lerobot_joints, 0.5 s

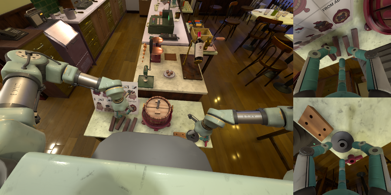R joints 75 55 -123 121 -144 68 -47, 328 -283 714, 0 0 -100, 31 -95 0, 59, tips 0 -37 146, 33 19 146, -32 19 146. L joints 88 38 -122 118 -129 73 -21, 396 183 784, 0 0 -100, 7 -100 0, 33, tips 0 25 147, 21 -12 146, -21 -13 147. Torso joints 363. Base. Head 5 54. Camera 98 6 1388, 58 6 -81, 9 -100 0
{"right_j1.pos": 75.4, "right_j2.pos": 55.1, "right_j3.pos": -123.5, "right_j4.pos": 121.5, "right_j5.pos": -144.2, "right_j6.pos": 68.2, "right_j7.pos": -47.5, "right_grip.pos": 41, "right_thumb_x.pos": 0.0, "right_thumb_y.pos": -37.4, "right_thumb_z.pos": 146.4, "right_index_x.pos": 32.7, "right_index_y.pos": 18.6, "right_index_z.pos": 146.5, "right_middle_x.pos": -32.1, "right_middle_y.pos": 18.7, "right_middle_z.pos": 146.3, "left_j1.pos": 88.1, "left_j2.pos": 38.1, "left_j3.pos": -122.0, "left_j4.pos": 118.0, "left_j5.pos": -129.0, "left_j6.pos": 72.6, "left_j7.pos": -21.3, "left_grip.pos": 23, "left_thumb_x.pos": 0.0, "left_thumb_y.pos": 24.8, "left_thumb_z.pos": 146.6, "left_index_x.pos": 21.1, "left_index_y.pos": -12.1, "left_index_z.pos": 146.2, "left_middle_x.pos": -21.4, "left_middle_y.pos": -12.6, "left_middle_z.pos": 146.8, "t1.pos": 363.4, "forward.pos": 0.0, "left.pos": 0.0, "turn_left.pos": 0.0, "pan.pos": 5.4, "tilt.pos": 54.1}

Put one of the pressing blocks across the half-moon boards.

{"right_j1.pos": 75.4, "right_j2.pos": 55.0, "right_j3.pos": -123.5, "right_j4.pos": 121.4, "right_j5.pos": -144.2, "right_j6.pos": 68.2, "right_j7.pos": -47.5, "right_grip.pos": 41, "right_thumb_x.pos": 0.0, "right_thumb_y.pos": -37.5, "right_thumb_z.pos": 146.3, "right_index_x.pos": 32.0, "right_index_y.pos": 19.0, "right_index_z.pos": 146.9, "right_middle_x.pos": -32.3, "right_middle_y.pos": 18.7, "right_middle_z.pos": 146.2, "left_j1.pos": 81.8, "left_j2.pos": 43.0, "left_j3.pos": -127.6, "left_j4.pos": 114.4, "left_j5.pos": -134.9, "left_j6.pos": 63.8, "left_j7.pos": -41.1, "left_grip.pos": 23, "left_thumb_x.pos": 0.0, "left_thumb_y.pos": 25.5, "left_thumb_z.pos": 146.6, "left_index_x.pos": 21.2, "left_index_y.pos": -12.4, "left_index_z.pos": 146.1, "left_middle_x.pos": -21.1, "left_middle_y.pos": -12.5, "left_middle_z.pos": 146.6, "t1.pos": 363.6, "forward.pos": 0.1, "left.pos": -0.2, "turn_left.pos": 0.0, "pan.pos": 5.4, "tilt.pos": 54.1}
